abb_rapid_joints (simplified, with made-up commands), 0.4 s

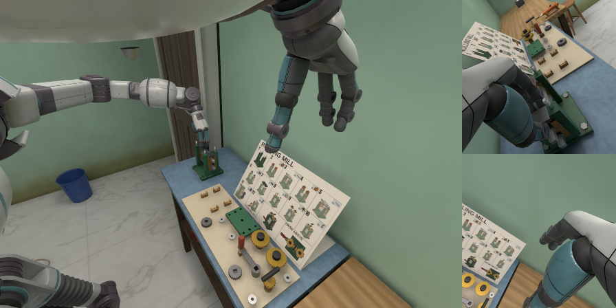R joints 13 120 20 118 -79 60 -140, 578 -381 566, 0 0 -100, 100 0 0, 119, tips 21 -14 152, 30 130 154, 6 130 155. L joints 90 56 -86 79 124 -70 -80, 703 319 153, -2 -6 -100, 6 100 -6, 23, tips 21 -37 153, 34 -80 154, 9 -80 154. Torso joints 530. Camera 311 -566 721, 46 70 -56, 83 -55 -1
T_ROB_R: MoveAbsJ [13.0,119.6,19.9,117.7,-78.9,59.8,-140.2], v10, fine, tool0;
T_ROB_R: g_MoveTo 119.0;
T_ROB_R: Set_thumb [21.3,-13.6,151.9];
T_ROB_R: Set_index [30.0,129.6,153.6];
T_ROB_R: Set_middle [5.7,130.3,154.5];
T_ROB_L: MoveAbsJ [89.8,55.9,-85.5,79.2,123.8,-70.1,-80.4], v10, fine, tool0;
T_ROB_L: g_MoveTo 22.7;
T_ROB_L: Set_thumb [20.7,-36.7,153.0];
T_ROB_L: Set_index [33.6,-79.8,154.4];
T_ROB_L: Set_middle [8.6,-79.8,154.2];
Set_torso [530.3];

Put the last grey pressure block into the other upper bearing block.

T_ROB_R: Set_thumb [21.2,-13.5,151.9];
T_ROB_L: MoveAbsJ [89.8,55.9,-85.6,79.2,123.7,-70.1,-80.4], v10, fine, tool0;
T_ROB_L: g_MoveTo 24.5;
T_ROB_L: Set_thumb [20.7,-35.6,153.0];
T_ROB_L: Set_index [33.6,-80.4,154.9];
T_ROB_L: Set_middle [8.7,-80.9,154.3];
